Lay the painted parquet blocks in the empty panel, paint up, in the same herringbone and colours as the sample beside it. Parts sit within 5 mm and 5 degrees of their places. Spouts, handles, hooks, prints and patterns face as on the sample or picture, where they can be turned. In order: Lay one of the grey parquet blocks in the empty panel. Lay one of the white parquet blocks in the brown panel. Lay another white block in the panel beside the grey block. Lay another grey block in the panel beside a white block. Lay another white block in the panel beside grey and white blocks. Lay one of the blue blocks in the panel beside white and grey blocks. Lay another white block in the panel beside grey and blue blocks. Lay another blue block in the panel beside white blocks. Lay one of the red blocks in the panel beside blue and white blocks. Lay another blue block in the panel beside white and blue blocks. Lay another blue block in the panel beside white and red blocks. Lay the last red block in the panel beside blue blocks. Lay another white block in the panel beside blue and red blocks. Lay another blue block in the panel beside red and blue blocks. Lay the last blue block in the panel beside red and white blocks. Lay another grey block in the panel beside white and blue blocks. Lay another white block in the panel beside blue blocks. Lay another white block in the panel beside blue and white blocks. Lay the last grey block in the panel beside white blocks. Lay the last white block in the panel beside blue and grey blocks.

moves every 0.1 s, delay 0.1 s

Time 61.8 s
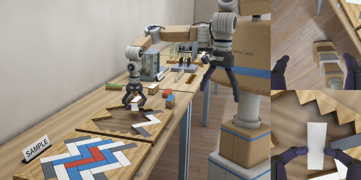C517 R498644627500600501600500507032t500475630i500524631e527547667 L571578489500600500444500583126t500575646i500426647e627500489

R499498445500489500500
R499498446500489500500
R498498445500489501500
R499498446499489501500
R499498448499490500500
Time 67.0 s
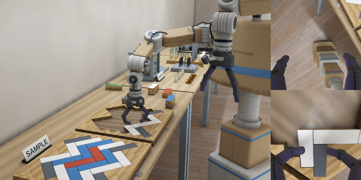C517 R500647586500600500594500535045t500468630i500531631e523550627 L571578489500600500444500583126t500575646i500426647e627500489

R526495547500509499500
R526495547500509499500
R526495547500509499500
R527495547500509499500
R527496547501509499500
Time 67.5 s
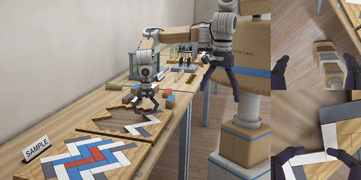C517 R514645611499600500598501518045t500468630i500531631e524549658 L571578489500600500444500583126t500575646i500426647e627500489

R526496547501509499500
R526495547500509499500
R526495546500509500500
R526496546501509500500
R526495547501509499500
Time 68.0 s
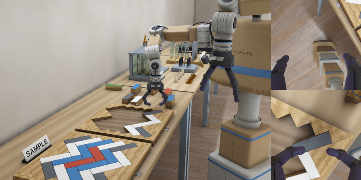C517 R528643637499600499600501501045t500468630i500531631e536548684 L571578489500600500444500583126t500575646i500426647e627500489

R526495547500509499500
R527496546500509500500e549496538
R528496546501509500500e553498536
R528495544500509500500
R527496541500508499500
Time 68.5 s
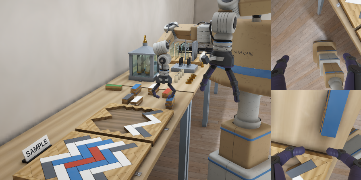C517 R543641663500600500599500483045t500468630i500531631e562546706 L571578489500600500444500583126t500575646i500426647e627500489

R523499534501507499500
R519502526501506500500e535499508
R513505516e521501505
R506506507500502500500e506501502
R503504503
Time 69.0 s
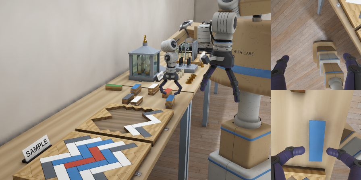C517 R554642679500600500596500472045t500468630i500531631e585545713 L571578489500600500444500583126t500575646i500426647e626500489

hold
hold
hold
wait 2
R500498498
hold
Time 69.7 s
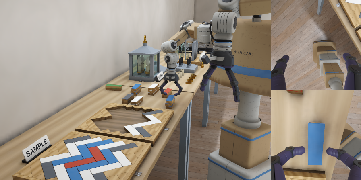C517 R554643680500600500596499471045t500468630i500531631e586545713 L571578489500600500444500583126t500575646i500426647e627500489

R501499498
hold
hold
R501504500
R501509500
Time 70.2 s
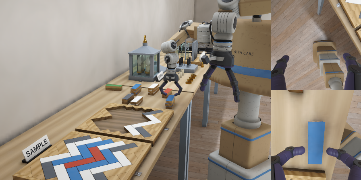C517 R554643679501600500596499471045t500468630i500531631e585545713 L571578489500600500444500583126t500575646i500426647e627500489

R501509501
R501507501
R501503500
R502500499
hold
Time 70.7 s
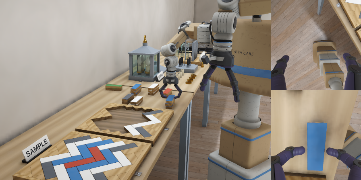C517 R554648680501600500596499471045t500468630i500531631e583546713 L571578489500600500444500583126t500575646i500426647e627500489

hold
Rt500503500i500495500
hold
Ri500495500
Rt500506500i500495500
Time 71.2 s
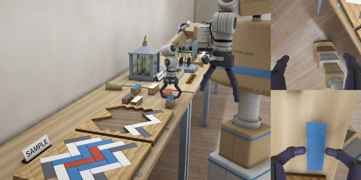C517 R554648679501600500596499471039t500471630i500527631e583546713 L571578489500600500444500583126t500575646i500426647e627500489

Ri500495500
Ri500495500
Rt500500498i500496498
Rt500502498i500494497
R501498500t500503498i500493497
R499494498501499501500i500495498
R497491494501498501500t500504499i500494498
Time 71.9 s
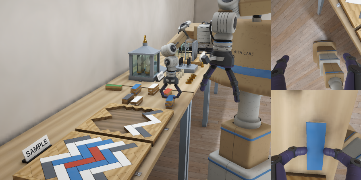C517 R554648679500600500596499471033t500474630i500523630e583546713 L571578489500600500444500583126t500575646i500426647e627500489

R490490485500495500500t500505498i500493498
R481492474500491500500t500506498i500492497
R475495464500488500500
R472497457500486500500t500507497i500490496
R470497454500485500500t500508497i500489496
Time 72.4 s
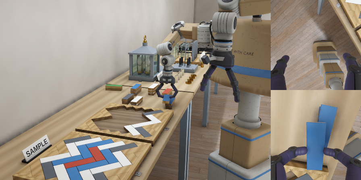C517 R546645669500600500599500483032t500474630i500523631e568546708 L571578489500600500444500583126t500575646i500426647e626500490

R471497454500486500500i500488495
R471497453499485500500
R471498454499485500500t500509496i500486494e457497456
R471498454500485501500t500510496i500485493e462496453
R472497454500486501500e469497454
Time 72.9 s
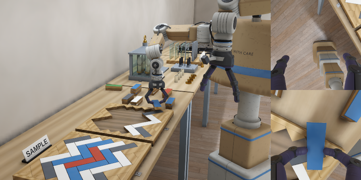C517 R530644646501600500600499509032t500474630i500523631e539547688 L571578489500600500444500583126t500575646i500426647e627500489

R473497455500486500500
R474497458500487501500
R479500464499489501500
R485503473499491501500
R491506484500494501500
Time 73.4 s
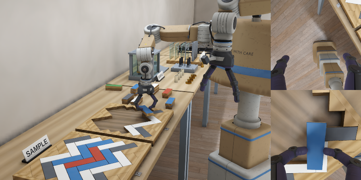C517 R513645620500600500593500536032t500474631i500523631e526547664 L571578489500600500444500583126t500575646i500426647e627500489

R496506493
R500503498
hold
hold
hold
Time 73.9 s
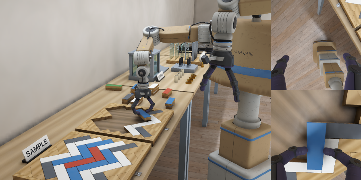C517 R510647616500600500591500541032t500474631i500523631e524548658 L571578489500600500444500583126t500575646i500426647e627500489

hold
R502501500
R502503500
R502503500
R502503500
R502503500
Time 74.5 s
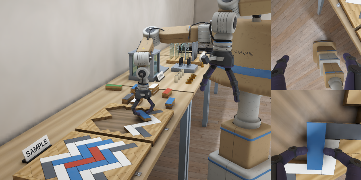C517 R510649616500600500591500541032t500474631i500523631e524549658 L571578489500600500444500583126t500575646i500426647e627500489

R502503500
R502503500
R502503500
R503503500
R503502499
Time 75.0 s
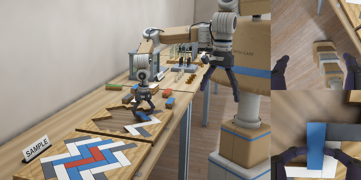C517 R510652616500600500591500541032t500474631i500523631e524551658 L571578489500600500444500583126t500575646i500426647e627500489

R502500499
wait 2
Rt500505498i500492497
Rt500499500i500499500
Rt500498500i500502500
Rt500495500i500505500
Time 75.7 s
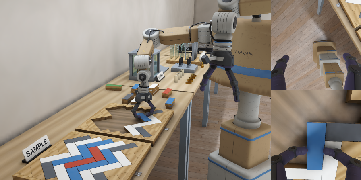C517 R510653616500600500591500541032t500474631i500523631e524551657 L571578489500600500444500583126t500575646i500426647e627500489

Rt500494500i500508500
Rt500496500
hold
Rt500500499
R502496501
R502491502
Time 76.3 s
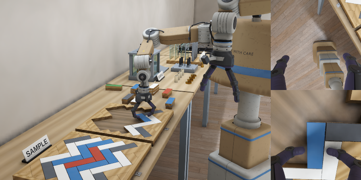C517 R510653615500600500591500541046t500468631i500531631e524551657 L571578489500600500444500583126t500575646i500426647e627500489

R503487508499502500500
R505485520500504500500
R506487534500506500500
R508492545500509500500
R509495551500510499500
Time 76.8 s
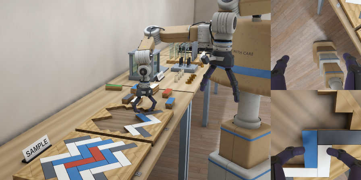C517 R512647624499600500593501536046t500469630i500531631e527548668 L571578489500600500444500583126t500575646i500426647e627500489

R509495553500510499500
R510495552500510500500
R510495553501511500500
R509495553501511500500
R509496553500510500500
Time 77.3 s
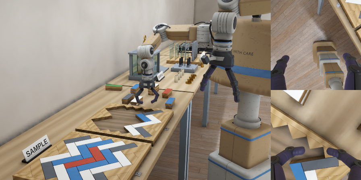C517 R517645653500600500599500517046t500469630i500531631e543547692 L571578489500600500444500583126t500575646i500426647e627500489

R509496553500510500500
R510495553501511500500e535503522
R510495553501511500500
R509496552501510500500
R509496552501510500500
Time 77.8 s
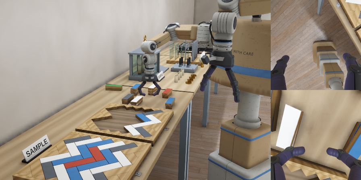C517 R522644683500600499600500496046t500469630i500531631e563548706 L571578489500600500444500583126t500575646i500426647e627500489

R509495554501511501500
R509495553500510501500e518500507
R509496552500510500500e510502504
R509496552501510500500
R509495552501510500500
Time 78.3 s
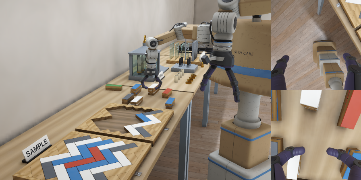C517 R527642712500600499597500477046t500469630i500531631e574548711 L571578489500600500444500583126t500575646i500426647e627500489

R509495551501510500500
R509496550501510500500
R508498544501509500500
R507501536501508501500
R505503524501505501500
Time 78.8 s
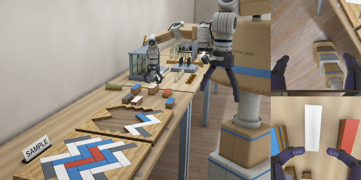C517 R531641739500600499591499459046t500469630i500531631e569547709 L571578489500600500444500583126t500575646i500426647e627500489

R503505513
R502504505501501500500
hold
hold
hold
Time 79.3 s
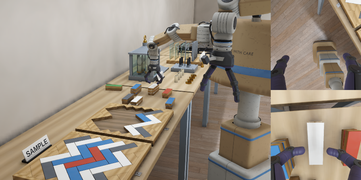C517 R532644747500600500589500455046t500469630i500531631e565549707 L571578489500600500444500583126t500575646i500426647e627500489

hold
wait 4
R502503499501498500500
R502508498501495500500
R501508498500496500500
R502506499
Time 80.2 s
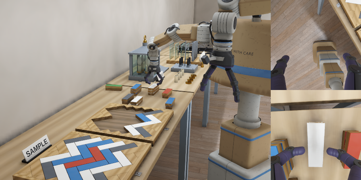C517 R533645747500600501590500457046t500469630i500531631e565550707 L571578489500600500444500583126t500575646i500426647e627500489

R502502499
hold
hold
Rt500507500i500495500
hold
Rt500506500i500495500
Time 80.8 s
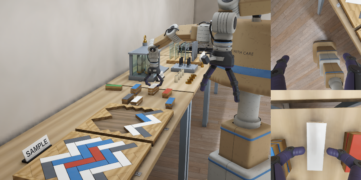C517 R533648747500600500591500459044t500470630i500530631e564551706 L571578489500600500444500583126t500575646i500426647e627500489

Rt500503500i500495500
Rt500498500i500495500
Rt500499499i500497498
Rt500501498i500495497
R501494497t500505499i500495498
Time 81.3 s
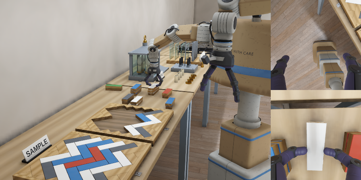C517 R533648747500600500591500459034t500473630i500524630e564551706 L571578489500600500444500583126t500575646i500426647e627500489

R500490492500501500500
R499489481500503500500t500505499
R497490469500506500500t500505498i500493498
R495491457499508500500t500505498i500492497
R493494450499509500500t500506497i500491496
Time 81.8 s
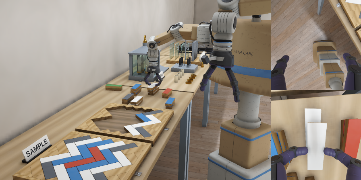C517 R531645739500600501589500455032t500475630i500524631e570548709 L571578489500600500444500583126t500575646i500426647e627500489

R491496447500510500500i500490496
R491498447500510500500t500507497i500489496
R492498447499510500500i500488495
R492498445499510500500t500508496i500487494
R492498446499510500500
